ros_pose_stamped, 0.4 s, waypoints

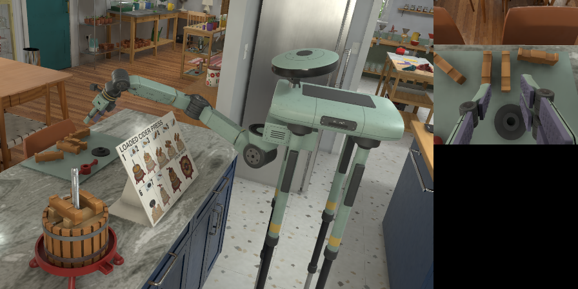R 964 64 172, 58 -7 -81, -12 -99 1, 38. Base. Camera 176 1446 808, 15 -90 -41, -97 -22 13
pose: {position: {x: 0.9638, y: 0.0635, z: 0.1719}, orientation: {x: 0.950, y: -0.054, z: 0.307, w: 0.022}}
gripper: {position: 0.0382}
base: {forward: 0.0000, left: 0.0000, turn_left: 0.000}

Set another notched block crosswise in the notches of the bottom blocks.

pose: {position: {x: 1.0022, y: 0.0571, z: 0.0855}, orientation: {x: 0.948, y: -0.051, z: 0.314, w: 0.020}}
base: {forward: 0.0000, left: 0.0002, turn_left: 0.000}
